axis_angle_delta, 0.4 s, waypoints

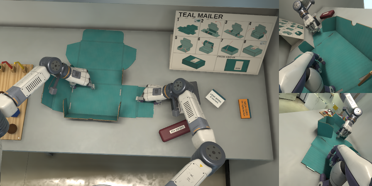R 561 -239 824, 1 19 -98, 4 98 19, 30, tips 16 15 108, 16 76 107, 6 43 74, -10 40 66, -22 39 60. L 619 60 836, 0 0 -100, 3 100 0, 47, tips 16 -4 123, 15 -89 124, 6 -44 74, -10 -40 66, -21 -39 60. Base. Camera 104 -215 2201, 34 1 -94, 4 -100 0

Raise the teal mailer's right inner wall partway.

right position: 0.3 1.3 2.3; rotation: 0.84 0.45 0.30 0.8; gripper: 1.5; thumb: 0.0 0.5 -0.2; index: 0.0 0.0 0.0; middle: 0.0 0.0 0.0; ring: 0.0 0.0 0.0; little: 0.0 0.0 0.0
left position: -0.1 0.1 -2.1; rotation: 0.20 0.94 -0.27 0.6; gripper: 3.2; thumb: -0.2 -1.2 0.0; index: -0.1 0.2 0.0; middle: 0.0 0.0 0.0; ring: 0.0 0.0 0.0; little: 0.0 0.0 0.0
base: 0.0 0.0 0.0
